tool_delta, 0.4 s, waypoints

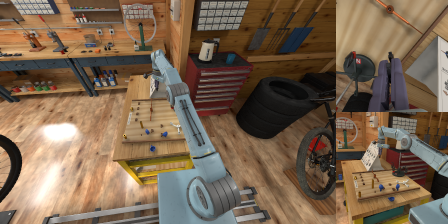R -86 483 700, -14 98 -16, -76 0 65, 4. Base. Camera 708, 0 74 67, 100 0 0

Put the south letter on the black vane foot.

R500500500500500500496 B500384500
